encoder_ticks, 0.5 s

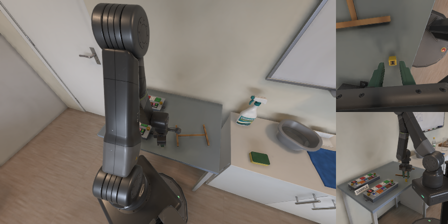R joints 56 41 127 0 12 -102, 157 -265 50, 0 0 -100, -72 69 0, 31. Torso joints 479. Base. Head -43 50. Camera -114 -55 737, 47 -44 -76, -69 -73 0
2690,2516,3489,2045,2186,882,31,479,0,0,2048,1554,2615

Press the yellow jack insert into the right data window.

2696,2521,3489,2043,2182,876,31,479,0,0,2048,1555,2615
